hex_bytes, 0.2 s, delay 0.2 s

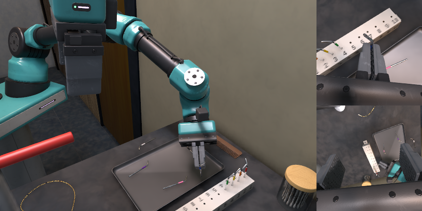R -110 130 303, -13 99 -5, -41 -1 91, 94. L 105 441 431, 1 56 -83, -98 18 11, 2. Camera 530, 0 53 85, 100 0 0

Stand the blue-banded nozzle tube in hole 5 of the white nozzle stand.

7FF80080080080080001183475A89990E9546B3FEB
